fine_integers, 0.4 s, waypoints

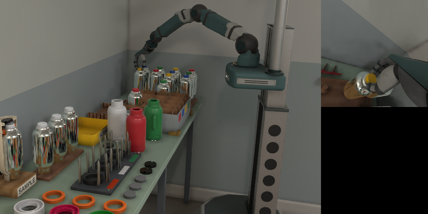R 659 -447 197, 1 -1 -100, 79 -61 1, 27, tips 15 25 124, 24 66 125, 6 67 125. Base. Camera 312 2149 689, 8 -96 -27, -100 -9 4
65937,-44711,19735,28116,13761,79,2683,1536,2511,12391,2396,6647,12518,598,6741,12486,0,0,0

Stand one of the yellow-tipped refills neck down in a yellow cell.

65951,-44724,20075,28115,13757,78,1208,1700,4257,11931,2284,5834,12298,605,5907,12197,0,0,-4
